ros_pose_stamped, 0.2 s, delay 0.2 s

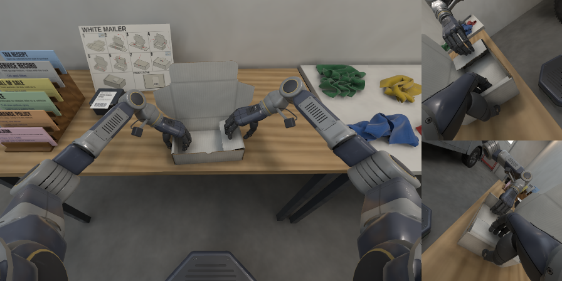R 541 -103 856, -1 18 -98, -6 98 18, 45, tips 15 17 124, 21 77 125, 4 78 125, -12 77 121, -27 79 109. L 527 127 800, -12 -4 -99, -4 100 -3, 28, tips 16 -26 125, 21 -68 125, 4 -69 125, -13 -69 121, -28 -71 109. Base. Head 0 52. Camera 109 0 1376, 62 0 -79, 0 -100 0
right_pose: {position: {x: 0.5409, y: -0.1033, z: 0.8558}, orientation: {x: 0.033, y: -0.995, z: -0.091, w: 0.004}}
right_gripper: {position: 0.0449}
right_thumb: {thumb_x: 0.0150, thumb_y: 0.0173, thumb_z: 0.1241}
right_index: {index_x: 0.0213, index_y: 0.0767, index_z: 0.1253}
right_middle: {middle_x: 0.0042, middle_y: 0.0777, middle_z: 0.1252}
right_ring: {ring_x: -0.0122, ring_y: 0.0769, ring_z: 0.1214}
right_little: {little_x: -0.0274, little_y: 0.0793, little_z: 0.1092}
left_pose: {position: {x: 0.5269, y: 0.1267, z: 0.8001}, orientation: {x: 0.020, y: -0.998, z: 0.018, w: 0.059}}
left_gripper: {position: 0.0277}
left_thumb: {thumb_x: 0.0156, thumb_y: -0.0258, thumb_z: 0.1246}
left_index: {index_x: 0.0210, index_y: -0.0681, index_z: 0.1248}
left_middle: {middle_x: 0.0042, middle_y: -0.0689, middle_z: 0.1254}
left_ring: {ring_x: -0.0128, ring_y: -0.0687, ring_z: 0.1211}
left_little: {little_x: -0.0277, little_y: -0.0707, little_z: 0.1090}
base: {forward: 0.0000, left: 0.0000, turn_left: 0.000}
head: {pan: -0.001, tilt: 0.901}

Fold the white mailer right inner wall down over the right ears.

right_pose: {position: {x: 0.5463, y: -0.1045, z: 0.8286}, orientation: {x: 0.047, y: -0.998, z: -0.031, w: 0.028}}
right_gripper: {position: 0.0338}
right_thumb: {thumb_x: 0.0159, thumb_y: 0.0249, thumb_z: 0.1231}
right_index: {index_x: 0.0213, index_y: 0.0722, index_z: 0.1250}
right_middle: {middle_x: 0.0042, middle_y: 0.0757, middle_z: 0.1253}
right_ring: {ring_x: -0.0122, ring_y: 0.0712, ring_z: 0.1214}
right_little: {little_x: -0.0274, little_y: 0.0725, little_z: 0.1092}
left_pose: {position: {x: 0.5272, y: 0.1266, z: 0.8000}, orientation: {x: 0.020, y: -0.998, z: 0.018, w: 0.058}}
left_gripper: {position: 0.0250}
left_thumb: {thumb_x: 0.0158, thumb_y: -0.0282, thumb_z: 0.1238}
left_index: {index_x: 0.0210, index_y: -0.0675, index_z: 0.1248}
left_middle: {middle_x: 0.0041, middle_y: -0.0690, middle_z: 0.1249}
left_ring: {ring_x: -0.0128, ring_y: -0.0688, ring_z: 0.1211}
left_little: {little_x: -0.0277, little_y: -0.0709, little_z: 0.1090}
base: {forward: 0.0000, left: 0.0001, turn_left: 0.000}
